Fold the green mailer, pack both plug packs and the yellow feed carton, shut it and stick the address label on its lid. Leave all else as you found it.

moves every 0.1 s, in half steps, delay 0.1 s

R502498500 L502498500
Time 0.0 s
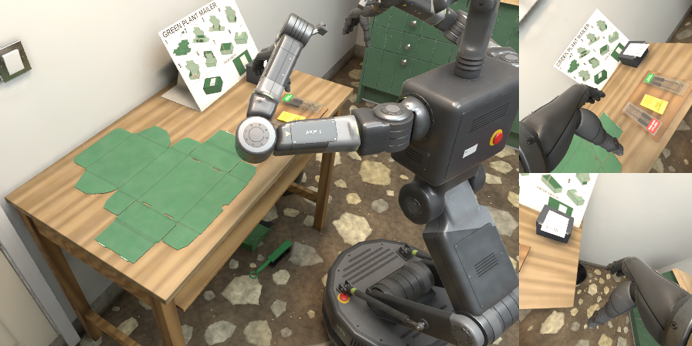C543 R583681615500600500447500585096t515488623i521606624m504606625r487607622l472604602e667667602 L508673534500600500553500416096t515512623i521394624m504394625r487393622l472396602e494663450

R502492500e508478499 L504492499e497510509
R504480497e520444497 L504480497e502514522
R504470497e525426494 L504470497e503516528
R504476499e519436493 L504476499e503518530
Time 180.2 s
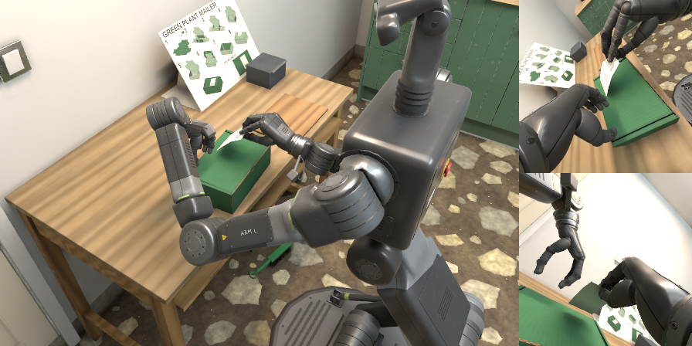C543 R486687487421542545463409521000t515540624i521551626m504552625r488547621l472549609e599722492 L457697475499600498457498410046t515483624i521423625m504423625r487421622l472419609e468688396

hold
hold
hold
R502498500
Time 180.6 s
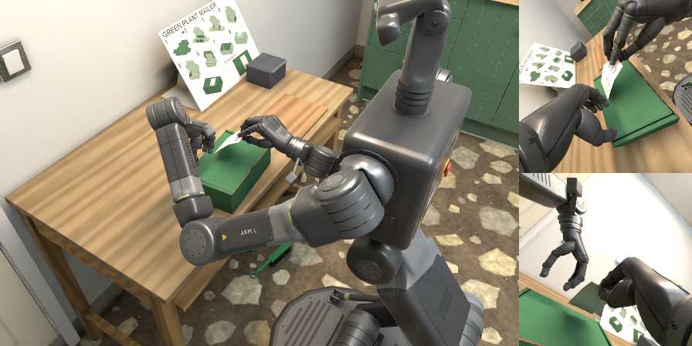C543 R485688486421542545463409521000t515540624i521551626m504552625r488547621l472549609e598723490 L457697476499600498457498410046t515483624i521423625m504423625r487421622l472419609e468688396

hold
R502500502
hold
hold
hold
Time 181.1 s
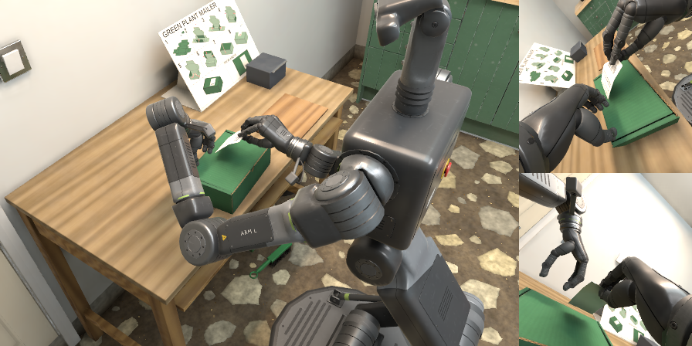C543 R485688486421542545463409521000t515540624i521551626m504552625r488547621l472549609e598723490 L457697475499600498457498410046t515483624i521423625m504423625r487421622l472419609e468688396

R502520500
R502542500
R502550500
R500546500
R500540500
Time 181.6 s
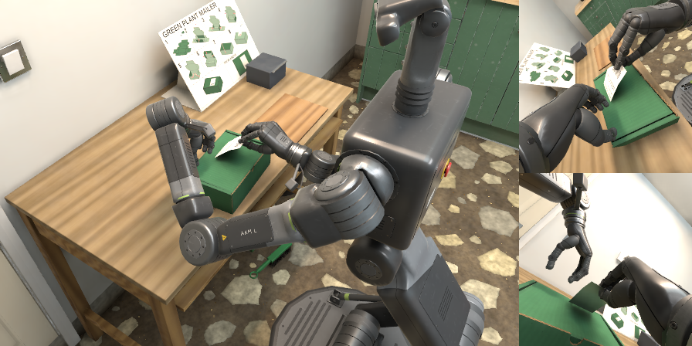C543 R485694486421542545463409521000t515540624i521551626m504552625r488547621l472549609e601722490 L457697475499600498457498410046t515483624i521423625m504423625r487421622l472419609e468688396

R500538500 L505500503
R502534500 L518502519
R502532500t503511496m501495497 L531508539
R502520500 L537512552
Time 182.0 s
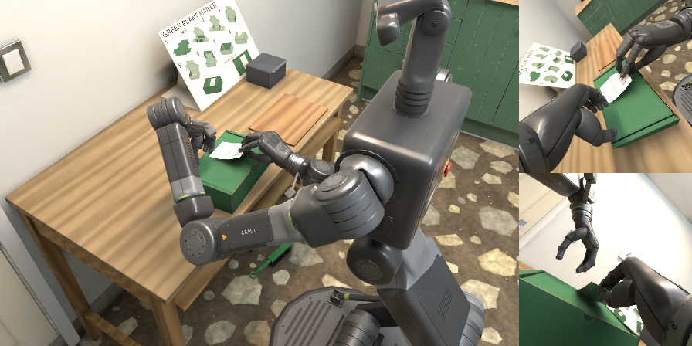C543 R485702486421542545463409521000t515540624i521551626m504552625r488547621l472549609e603722490 L458698477499600498457498410046t515484624i521423625m504423625r487421622l472419609e469688397

L536516555
L532518555e500488524
L530522554e491478516
L524528545e496486513
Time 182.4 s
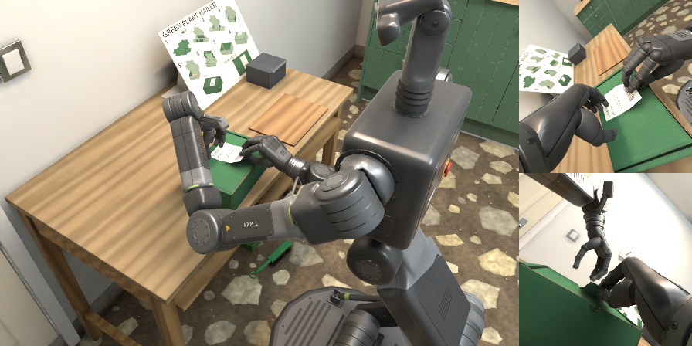C543 R485705486421542545463409521000t515540624i521551626m504552625r488547621l472549609e604722491 L465701487499600497457497410046t515484624i521423625m504423625r487421622l472419609e471688403

L520534535
L512534520
L505528507
L500514500
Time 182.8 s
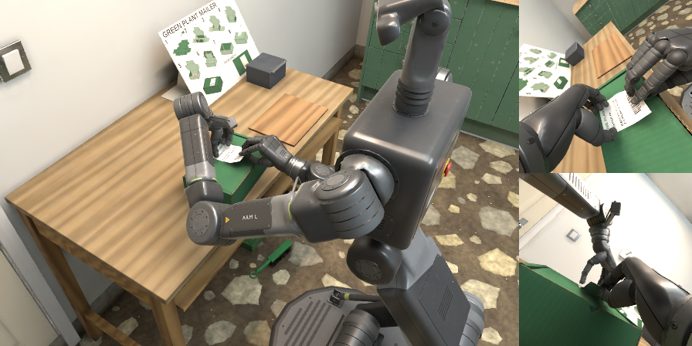C543 R485705486421542545463409521000t516540624i521551626m504552625r488547621l472549609e604722491 L468707495499600497457497410046t515484624i521423625m504423625r487421622l472419609e471687406

L500510498m500498501
Li500498501
hold
Li500497501
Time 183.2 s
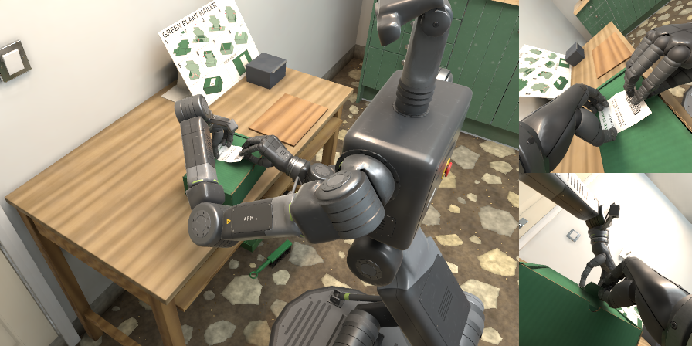C543 R485705486421542545463409521000t515540624i521551626m504552625r488547621l472549609e604722491 L469708495499600499457499410044t515484624i521424625m504424624r487422622l472419609e472688406

Rt501506498i500496499m500498499 Lm500497501
Rt501500500i500499500m500500501 Li500496500m500496501
Rt500499500i500501500m500501500r500501500l500501500
Rt500498500i500502500m500502500r500502500l500502500 Li500496500
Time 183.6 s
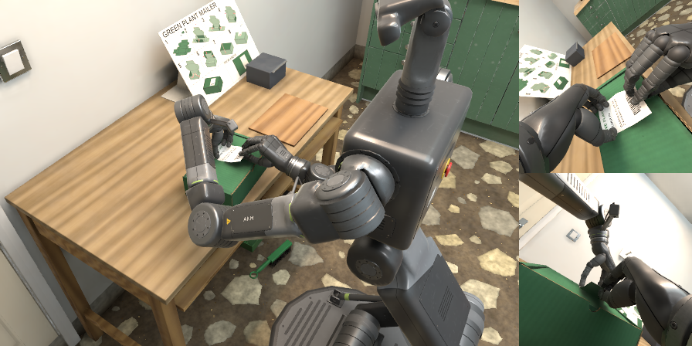C543 R485705486421542545463409521000t515540624i522551626m504552625r488547621l472549609e604722491 L469708495499600499457499410045t515484624i521424625m504424625r487422622l472419609e472688406

Rt500498500i500506502m500503500r500503500l500503500 Li500496501m500496502
Rt500498500i500506501m500503500r500504500l500504500
Rt500493500i500513500m500507500r500507500l500510500 Li500496501
Rt500492500i500506499m500507500r500508500
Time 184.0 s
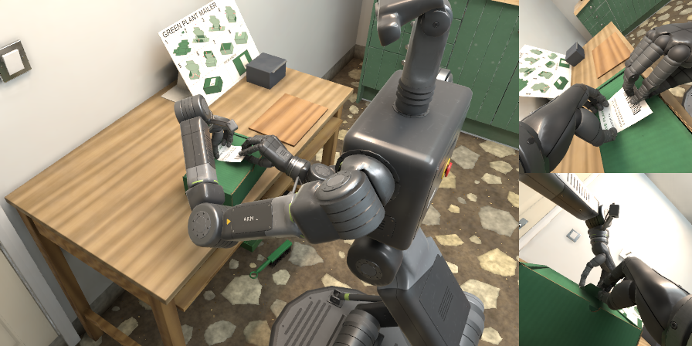C543 R486705486421542545463409521002t515537624i521553626m504555625r488550621l472552609e604722491 L468708495499600499457499410045t515484624i521423626m504423625r487422622l472419609e472688406

Rt500492500i500507499r500509501l500507500 Li500496500
Ri500503499l500505500 Lm500496502
Li500496500m500495502
hold
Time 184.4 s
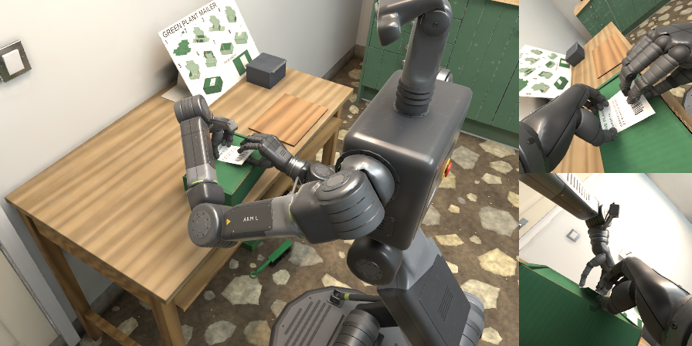C543 R485705486421542545463409521019t515527624i521561626m504562625r488561621l472562609e604722491 L468708495499600499457499410046t515484624i521421626m504423625r487422622l472419609e472688406

Rr500501500
Rt500500499 Li500499500
Rt500501500
Li500500499m500494502
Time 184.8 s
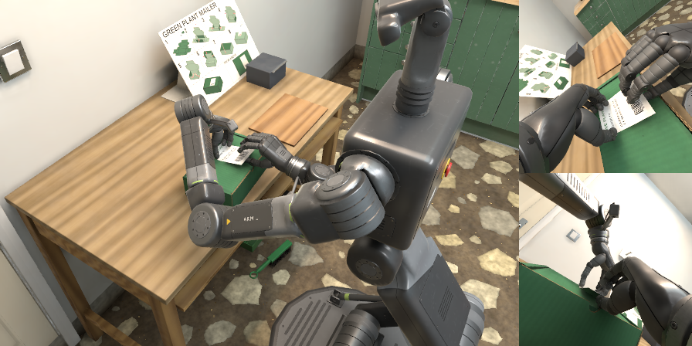C543 R485705486421542545463409521019t515527624i521562625m504562625r488562622l472564609e604722491 L469708495499600499457499410047t515484624i521420626m504423625r487422622l472419609e472688406

R508500497t500501500
R517500493t500502500 Li500501500
R526498487 Li500502501m500493502
R533496482t501501500
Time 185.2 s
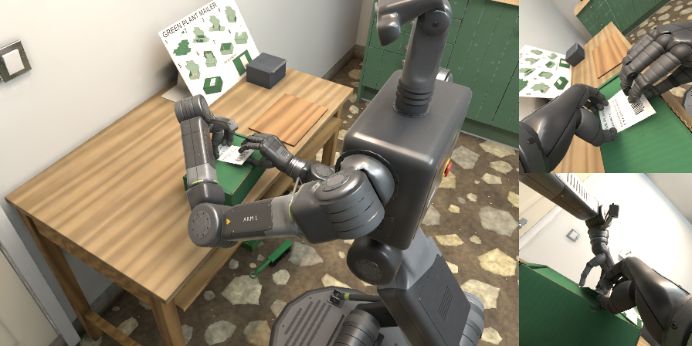C543 R486705485421542545463409521018t515529624i521562625m504562625r488562622l472564609e605722490 L469708495499600499457499410047t515484624i521420625m505423625r487422622l472419609e472688406

R539490501t501501500 L499504496m499494502
R549478538 L499494496
R551470574t500502500 L503486495m499497501
R549470595 L513480494m500499500
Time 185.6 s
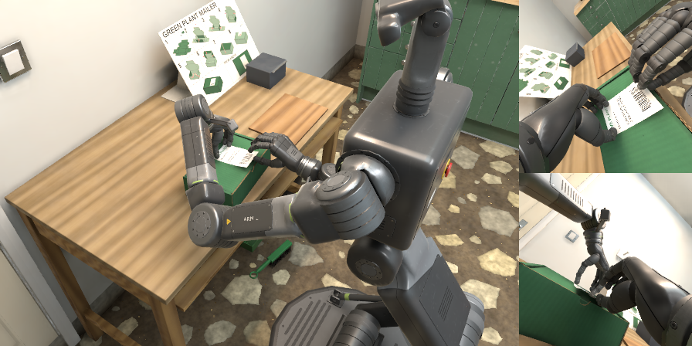C543 R494703486421542545463409521017t515530624i521562625m504562625r488562622l472564609e612720492 L469708495499600499457498410048t515484624i521422626m504418626r487422622l472419609e471687406

R542474604 L526484487m500504499
R539474607 L543498476m500505499
R535476606e548434589 L542514474
R531478608e543428584 L526526483
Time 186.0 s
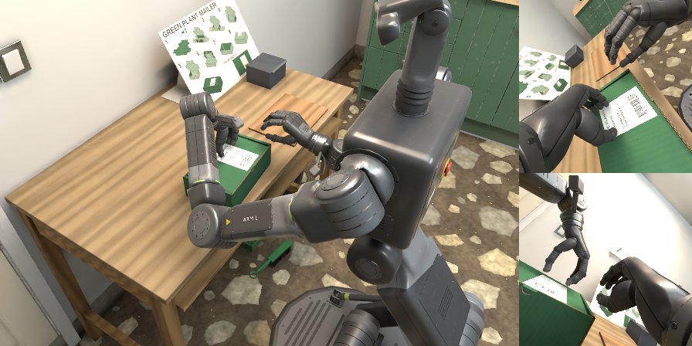C543 R503698506421543544463410521015t515531624i521562625m504562625r488562622l472564609e623711508 L473705493499600498457498410047t515484624i521422626m504420626r487422622l472419609e472688404

R525480609 L505524495
R521484612 L498514500
R515488589 L498506498
R507494550 L497494496i500499500
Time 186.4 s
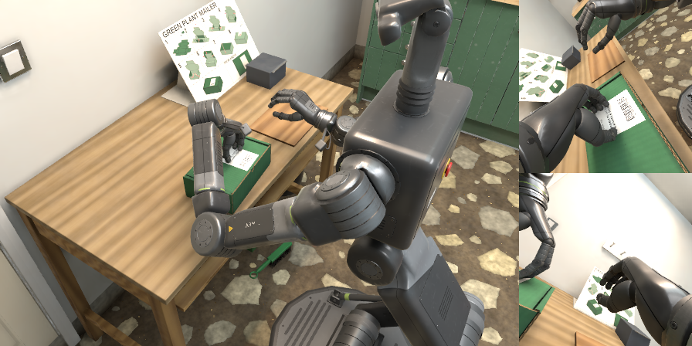C543 R508694528421542544463409521015t515532624i521562625m504562625r488562622l472564609e631696523 L477708491499600499457498410045t515484624i521423626m504423625r487422622l472419609e473691402

R500496514500500500500 L503484493m501499501
L512478490m501499500
L528484483
L544498474
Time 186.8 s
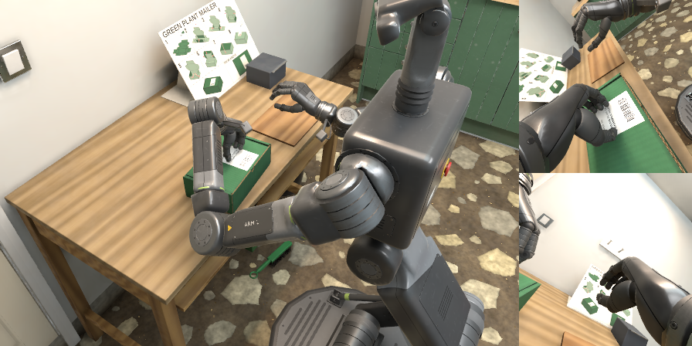C543 R509693535421542544463409521015t515532624i521562625m504562625r488562622l472564609e633692527 L478706490499600498457498410046t515484624i521422626m504422626r487422622l472419609e472691402

L542514474
L526526483
L507526495
hold
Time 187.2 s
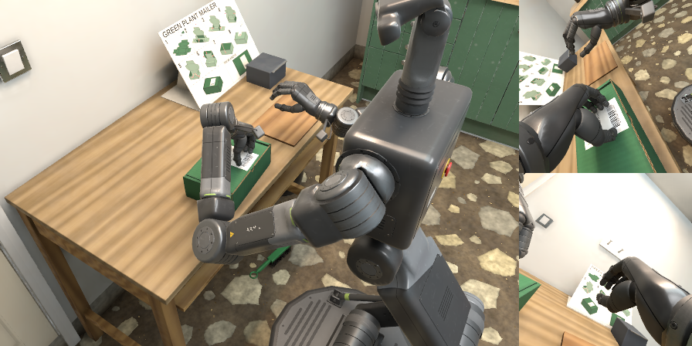C543 R509693534421542544463409521015t515532624i521562625m504562625r488562622l472564609e633692527 L485708486499600498457497410047t515484624i521422626m504422625r487422622l472419609e474694398

R498500498
Lm499499501
hold
Li500498500
Lm500498501
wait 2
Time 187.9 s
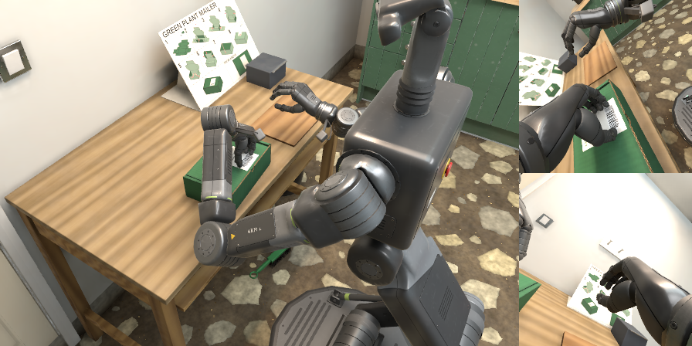C543 R509693534421542544463409521015t515532624i521562625m504562625r488562622l472564609e633692526 L485709487499600499457499410045t515484624i521423625m504423625r487422622l472419609e474695398

R496498499 Li500497501
R494500499 Lm500497502
hold
Li501497500
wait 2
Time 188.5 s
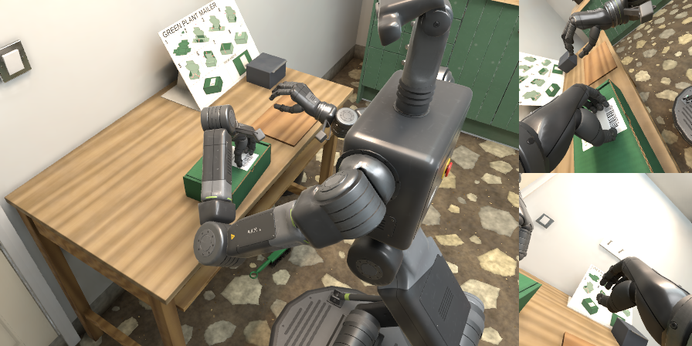C543 R509693534421542544463409521015t515532624i521562625m504562625r488562622l472564609e632692526 L485709486499600499457499410046t515484624i521423626m504423625r487422622l472419609e474695398

Rt500494500i500506500m500506500r500506500l500507500 L498498498i500498500
Rt500489500i500512500m500512500r500510500l500511500 L495480495m499496502
Rt500486500i500514500m500514500r500510500l500513500 L488448480i499500500
Rm500510500r500511500l501510500 L477422459i500502500m500500499
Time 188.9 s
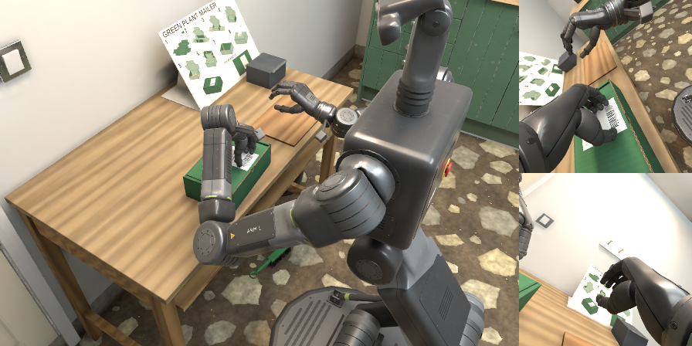C543 R509693534421542544463409521026t515526624i521568625m504568625r488568622l472570609e632693526 L485708486499600498457498410048t515484624i521420625m504421626r487422622l472419609e474694398

L466424435i500502500m501502499
Rl500502500 L459440416
Rt500499500 L453456403
L450468397
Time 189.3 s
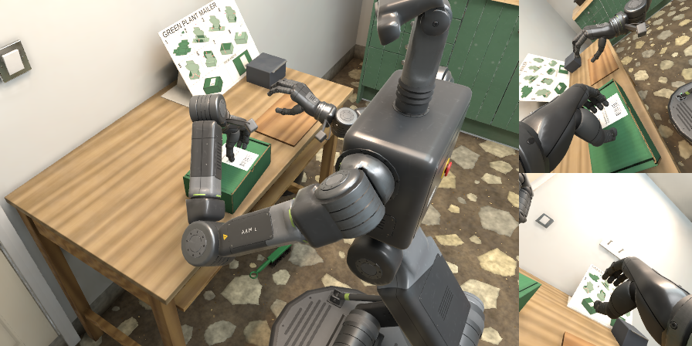C543 R509693534421542544463409521046t515517624i521577625m504577625r488578622l473580609e632693526 L480694475499600498457498410047t515484624i521422625m504421626r487422622l472419609e468689392

R500498498 L449474395
L449476393
L449476393e491474402
L452478401e493464402
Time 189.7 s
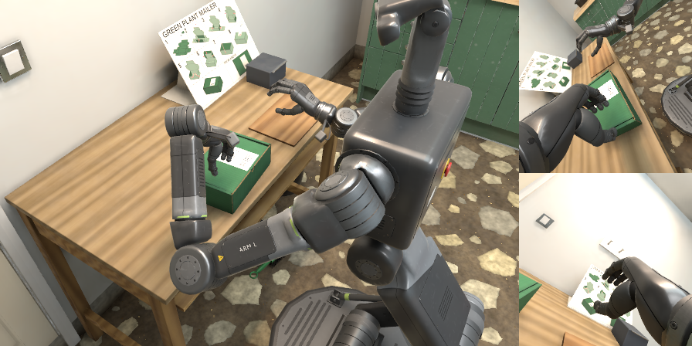C543 R509693534421542544463409521046t515516624i521577625m504578625r488578622l472580609e632692526 L470688455499600498457498410047t515484624i521422625m504422626r487422622l472419609e466686375

L468484434e496470432
L485492474
L498498498
hold
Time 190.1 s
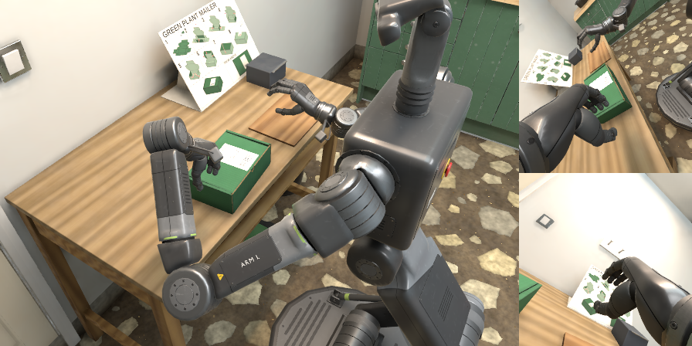C543 R509693534421542544463409521046t515516624i521577625m504578625r488578622l472580609e633692526 L463685441499600498457498410047t515484624i521422625m504422626r487422622l472419609e465681361

hold
hold
hold
R502498500 L498500500
R502498500
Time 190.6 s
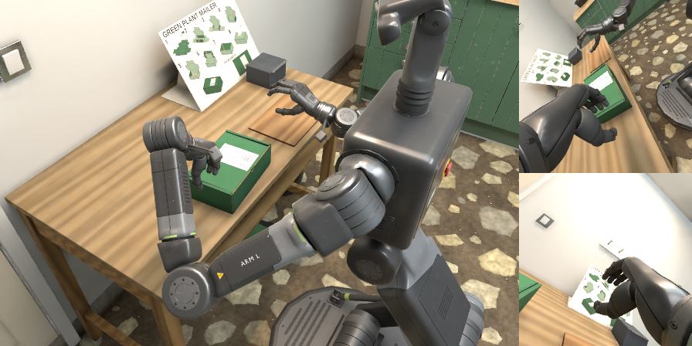C543 R509693534421542544463409521046t515516624i521577625m504578626r488578622l472580609e632692526 L463685441499600498457498410047t515484624i521422625m504422626r487422622l472419609e465681362

hold
L500500500
hold
hold
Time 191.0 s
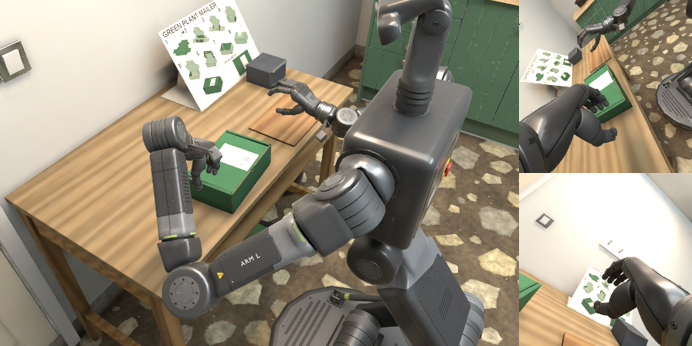C543 R509693534421542544463409521046t515516624i521577625m504578625r488578622l472580609e633692526 L463685441499600498457498410047t515484624i521422625m504422626r487422622l472419609e465681362

hold
hold
hold
hold
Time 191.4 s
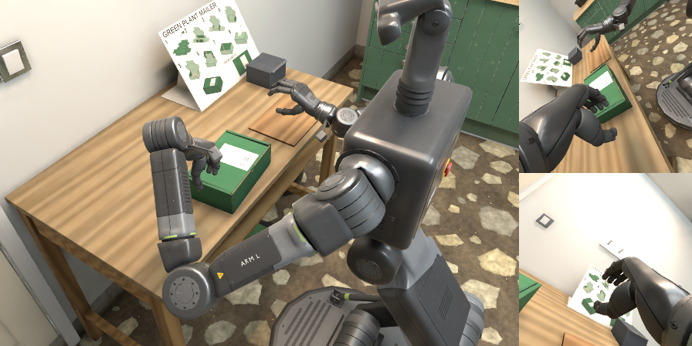C543 R509693534421542544463409521046t515516624i521577625m504578626r488578622l472580609e633692526 L463685441499600498457498410047t515484624i521422625m504422626r487422622l472419609e465681362

done
